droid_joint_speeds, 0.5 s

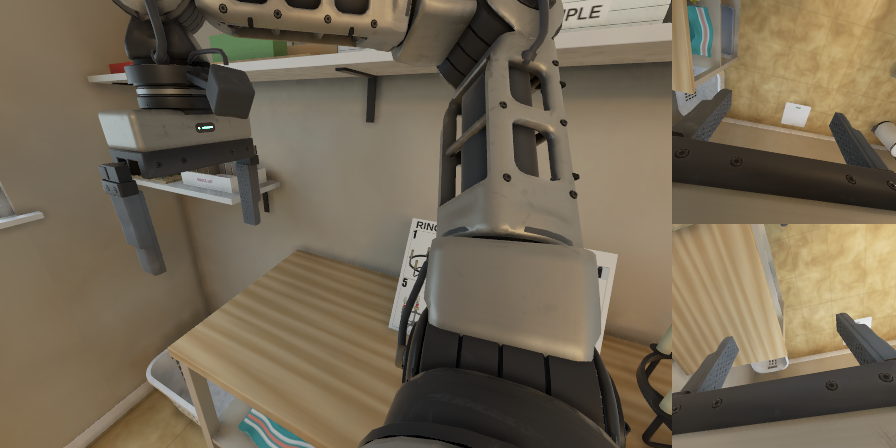R joints -8 135 37 112 -40 91 -139, 321 -244 1262, 0 0 -100, 0 100 0, 110. L joints 149 14 -119 76 -34 98 -130, 398 66 1327, 0 0 -100, 0 100 0, 110. Torso joints 478. Base. Head -62 24. Camera 84 -82 1386, 43 -81 -41, -88 -47 0

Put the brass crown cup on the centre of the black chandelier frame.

[0.01, 0.00, 0.00, 0.01, 0.00, 0.00, 0.00, 0.00, 0.01, 0.00, 0.00, 0.01, 0.00, 0.00, 0.00, 0.00, 0.000, -0.117, 0.000, 0.003, 0.00, 0.00]
